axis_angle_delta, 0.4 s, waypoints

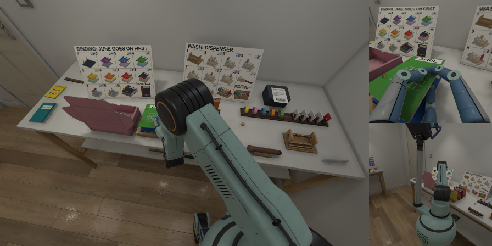R 516 325 93, 95 28 -10, 21 -86 -47, 1, tips 0 -7 144, 6 1 145, -10 6 146. Base. Head 0 56. Camera 43 209 726, 56 0 -83, -1 -100 0

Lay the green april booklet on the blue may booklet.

position: -0.1 -0.1 0.1; rotation: -1.00 0.02 0.00 1.3; gripper: 2.0; thumb: 0.0 1.8 -1.2; index: -2.6 -1.3 -2.1; middle: 2.7 -1.6 -2.1
base: 0.0 0.1 0.1
head: 0.1 -0.1
